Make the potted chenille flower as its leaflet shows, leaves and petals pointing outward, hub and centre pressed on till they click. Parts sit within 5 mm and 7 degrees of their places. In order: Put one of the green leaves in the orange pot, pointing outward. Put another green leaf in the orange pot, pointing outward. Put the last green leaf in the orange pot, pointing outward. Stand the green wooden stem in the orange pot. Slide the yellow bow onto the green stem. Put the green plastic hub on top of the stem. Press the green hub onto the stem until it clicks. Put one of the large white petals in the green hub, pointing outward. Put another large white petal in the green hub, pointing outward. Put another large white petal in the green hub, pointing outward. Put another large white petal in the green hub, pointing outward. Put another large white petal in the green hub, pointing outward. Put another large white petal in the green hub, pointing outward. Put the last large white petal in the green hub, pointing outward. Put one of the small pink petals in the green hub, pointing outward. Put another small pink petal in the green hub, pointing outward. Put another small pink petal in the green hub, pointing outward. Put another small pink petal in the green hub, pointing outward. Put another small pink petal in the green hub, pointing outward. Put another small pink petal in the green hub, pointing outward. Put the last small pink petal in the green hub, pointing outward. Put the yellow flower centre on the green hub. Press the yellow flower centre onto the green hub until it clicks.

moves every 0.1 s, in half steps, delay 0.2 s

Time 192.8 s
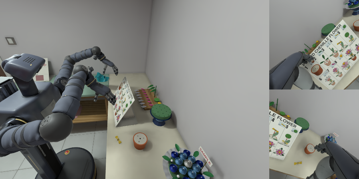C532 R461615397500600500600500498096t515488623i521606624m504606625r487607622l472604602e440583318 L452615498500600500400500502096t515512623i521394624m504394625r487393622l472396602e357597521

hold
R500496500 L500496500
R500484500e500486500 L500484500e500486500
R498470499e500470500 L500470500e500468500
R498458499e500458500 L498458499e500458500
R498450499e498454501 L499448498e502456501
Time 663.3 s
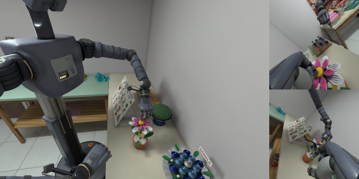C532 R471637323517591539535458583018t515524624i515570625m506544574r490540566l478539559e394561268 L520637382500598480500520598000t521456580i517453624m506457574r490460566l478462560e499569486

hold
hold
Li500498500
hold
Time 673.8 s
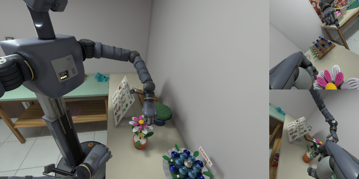C532 R471637323516591539535458583018t515524624i515570625m506544574r490540566l478539559e394561268 L524633368499599483499517599000t521456580i518455624m506457574r490460566l478462560e504568473

L525512471533502513500
L525524471533502513500
L516536482525502507500e500502426
L505542493512502503500e497510456
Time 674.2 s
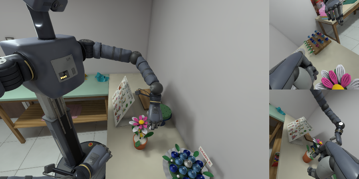C532 R471637323516591539535458583018t515524624i515570625m506544574r490540566l478539559e394561268 L528634364490599505500495600000t521456580i518455624m506457574r490460566l478462560e507565459

L500536502
L496528504
L494514503
L492504497
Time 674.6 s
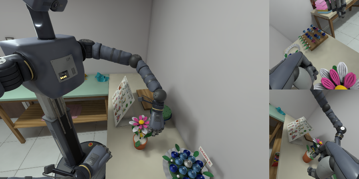C532 R471637323516591539535458583018t515524624i515570625m506544574r490540566l478539559e394561268 L530642363487598514501486599000t521456580i518455624m506457574r490460566l478462560e506567448

L489500495
L489500495
L492500497
L492498497
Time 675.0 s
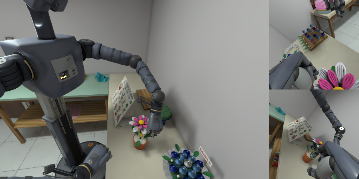C532 R471637323516591539535458583018t515524624i515570625m506544574r490540566l478539559e394561268 L528643362488598513501487599000t521456580i518455624m506457574r490460566l478462560e506568448

hold
L498500500
L502500502
L506498503
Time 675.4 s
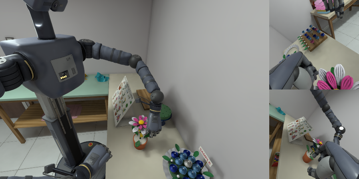C532 R471637323516591539535458583018t515524624i515570625m506544574r490540566l478539559e394561268 L526643361488598513501487599000t521456580i518455624m506457574r490460566l478462560e506568448

L506488501
L504478500
L504472496
L504474496
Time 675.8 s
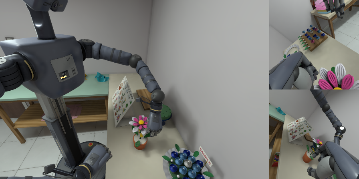C532 R471637323516591539535458583018t515524624i515570625m506544574r490540566l478539559e394561268 L527642362488598513501487599000t521456580i518455624m506457574r490460566l478462560e506568448

L502484498
hold
hold
L496490504496498498500
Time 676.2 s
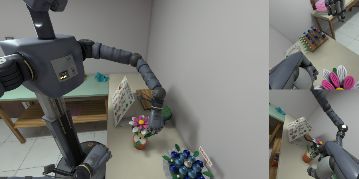C532 R471637323516591539535458583018t515524624i515570625m506544574r490540566l478539559e394561268 L528637361488598513501487599000t521456580i518455624m506457574r490460566l478462560e507565448

L491480509489498495500
L480482518477498490500
L471492529465498488500e494504593
L469506531463498488500
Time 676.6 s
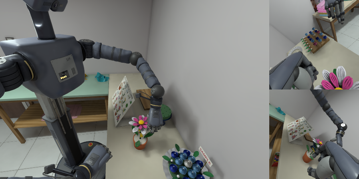C532 R472637323516591539535458583018t515524624i515570625m506544574r490540566l478539559e394561268 L527635362491599507500493600000t521456580i518455624m506457574r490460566l478462560e507564452

L472518525467500489500
L483524510479500494500
L494526499
L495518494500500500500
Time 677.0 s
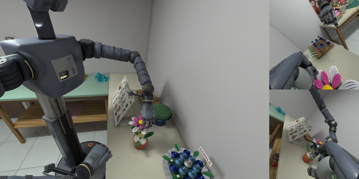C532 R471637324516591539535458584018t515524624i515570625m506544574r490540566l478539559e394561268 L521637367499598482500518598000t521456580i518455624m506457574r490460566l478462560e505568470

L492506497
L490500501
L490498503
hold
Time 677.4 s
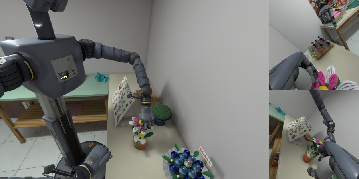C532 R471637323516591539535458583018t515524624i515570625m506544574r490540566l478539559e394561268 L520640366500598481500519598000t521456580i518455624m506457574r490460566l478462560e504570471

hold
L504502500
L506500499
L504488502
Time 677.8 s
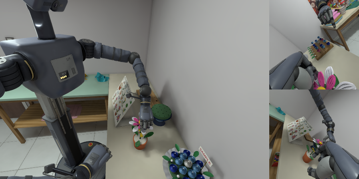C532 R471637323516591539535458583018t515524624i515570625m506544574r490540566l478539559e394561268 L519639366500598481500519598000t521456580i518455624m506457574r490460566l478462560e504570472

L501476506
L501472506
L501474506
L498484502
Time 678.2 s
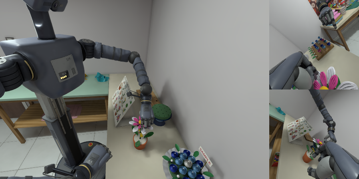C532 R471637323516591539535458583018t515524624i515570625m506544574r490540566l478539559e394561268 L520636367500598481499519598000t521456580i518455624m506457574r490460566l478462560e504569472

hold
hold
L493496509
L484492520
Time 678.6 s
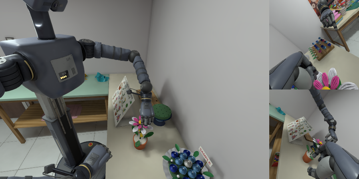C532 R471637323516591539535458583018t515524624i515570625m506544574r490540566l478539559e394561268 L520634367500598481500519598000t521456580i518455624m506457574r490460566l478462560e504567474

L471492533e494478535
L460494544
L453498551
L449504553500500500500
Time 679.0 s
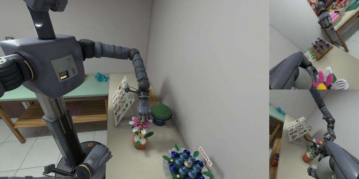C532 R471637323516591539535458583018t515524624i515570625m506544574r490540566l478539559e394561268 L515632372500598481500519598000t521456580i518455624m506457574r490460566l478462560e503565478

L451512551
L455524547
L465538534
L480548518
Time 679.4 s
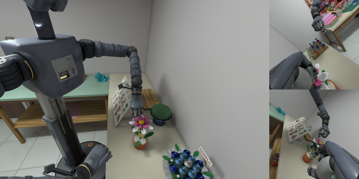C532 R471637323516591539535458583018t515524624i515570625m506544574r490540566l478539559e394561268 L505634384500598481499519598000t521456580i518455624m506457574r490460566l478462560e499563489

L490542505
L498532496
L499516492
L499504490
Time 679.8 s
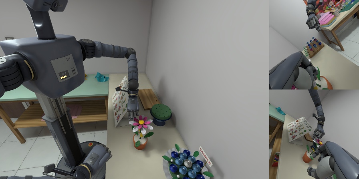C532 R471637323516591539535458583018t515524624i515570625m506544574r490540566l478539559e394561268 L501643387500598481499519598000t521456580i518455624m506457574r490460566l478462560e496567493

L501500490
L501500492
hold
hold
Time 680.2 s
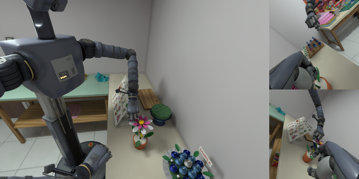C532 R471637323516591539535458583018t515524624i515570625m506544574r490540566l478539559e394561268 L501644385500598481500519598000t521456580i518455624m506457574r490460566l478462560e497569490

L500498504
L499496506
L499488508
L499478506
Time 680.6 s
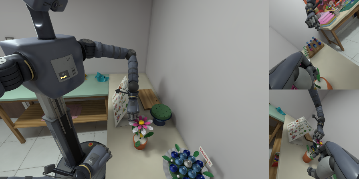C532 R471637323516591539535458583018t515524624i515570625m506544574r490540566l478539559e394561268 L501644385500598481500519598000t521456580i518455624m506457574r490460566l478462560e497569490

L501474506e501480506
L500476504
L500484502
hold
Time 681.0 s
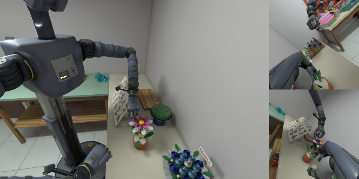C532 R471637323516591539535458583018t515524624i515570625m506544574r490540566l478539559e394561268 L501640387500598481500519598000t521456580i518455624m506457574r490460566l478462560e497566492

hold
hold
L503490508
L505482514
L508504515
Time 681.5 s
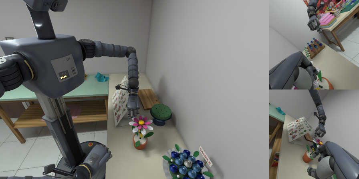C532 R471637323516591539535458583018t515524624i515570625m506544574r490540566l478539559e394561268 L501638387500598481499519598000t521456580i518455624m506457574r490460566l478462560e497565493

L510532515
L507540507
L504532498
L504518500
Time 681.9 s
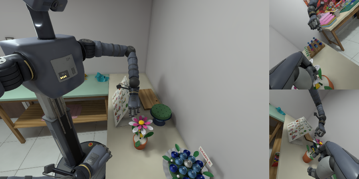C532 R471637323516591539535458583018t515524624i515570625m506544574r490540566l478539559e394561268 L502639390500598481499519598000t521456580i518455624m506457574r490460566l478462560e496565495

L507506507
L507500511
L507498511
L507500509
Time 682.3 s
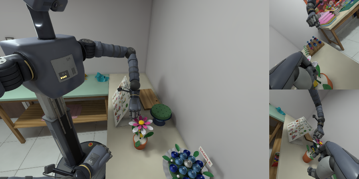C532 R471637323516591539535458583018t515524624i515570625m506544574r490540566l478539559e394561268 L504644390500598481500519598000t521456580i518455624m506457574r490460566l478462560e496566494

L509500509
L509500509
L507500507
L503500506
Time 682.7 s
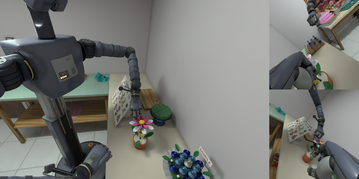C532 R471637323516591539535458583018t515524624i515570625m506544574r490540566l478539559e394561268 L505644393500598481500519598000t521456580i518455624m506457574r490460566l478462560e495566495

hold
L498500498
L495498494
L498488496
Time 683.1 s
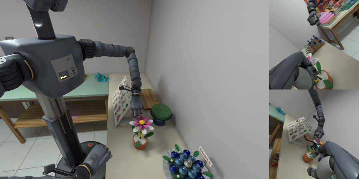C532 R471637323516591539535458583018t515524624i515570625m506544574r490540566l478539559e394561268 L506644394500598481499519598000t521456580i518455624m506457574r490460566l478462560e494566496

L498476502e501480506
L499472506e499482506
L498474504
L500484502
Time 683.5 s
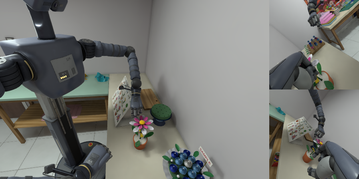C532 R471637323516591539535458583018t515524624i515570625m506544574r490540566l478539559e394561268 L506642393500598481500519598000t521456580i518455624m506457574r490460566l478462560e495564496

hold
hold
L504490502
L510482503
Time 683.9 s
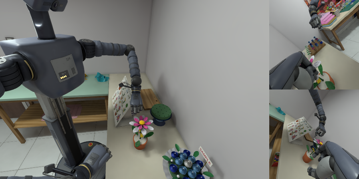C532 R471637323516591539535458583018t515524624i515570625m506544574r490540566l478539559e394561268 L506638394500598481499519598000t521456580i518455624m506457574r490460566l478462560e494562498

L528482503
L546486501
L558492498
L562502498
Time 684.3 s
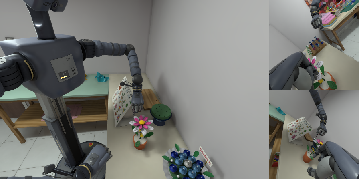C532 R471637323516591539535458583018t515524624i515570625m506544574r490540566l478539559e394561268 L509635394500598481499519598000t521456580i518455624m506457574r490460566l478462560e494562498

L552512499
L538520498
L520522496
L504522496
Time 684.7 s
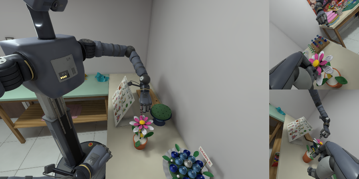C532 R471637323516591539535458583018t515524624i515570625m506544574r490540566l478539559e394561268 L520635394500598481500519598000t521456580i518455624m506457574r490460566l478462560e495565495

L496514498
L494504501e502494500
L492500499
L492498499
